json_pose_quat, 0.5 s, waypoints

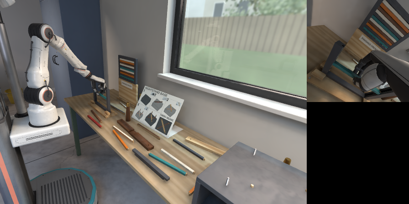R 506 337 920, 8 -1 -100, 99 15 8, 8, tips 20 53 176, 34 82 178, 9 82 178, -14 61 79, -31 59 72. Base. Camera 108 -1155 1461, 51 77 -38, 84 -54 5
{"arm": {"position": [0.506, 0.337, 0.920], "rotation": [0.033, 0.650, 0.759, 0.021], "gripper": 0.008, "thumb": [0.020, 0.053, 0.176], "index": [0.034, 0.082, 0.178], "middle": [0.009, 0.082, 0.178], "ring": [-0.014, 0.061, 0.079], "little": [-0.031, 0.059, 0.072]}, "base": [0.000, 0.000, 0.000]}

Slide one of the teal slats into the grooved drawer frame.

{"arm": {"position": [0.506, 0.337, 0.866], "rotation": [0.034, 0.650, 0.759, 0.021], "gripper": 0.000, "thumb": [0.021, 0.074, 0.168], "index": [0.031, 0.070, 0.174], "middle": [0.008, 0.069, 0.172], "little": [-0.030, 0.059, 0.073]}}
